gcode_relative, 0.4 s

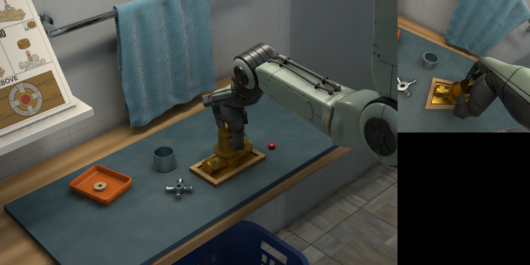R 443 -202 85, -1 0 -100, 73 -68 0, 30, tips 22 23 129, 22 90 130, 8 53 90, -13 49 80. Camera -98 792 814, 45 -72 -53, -87 -50 -6

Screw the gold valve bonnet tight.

G91 G1 X1.1 Y-0.6 Z-0.3 A0.3 B0.1 C19.8 S29.3
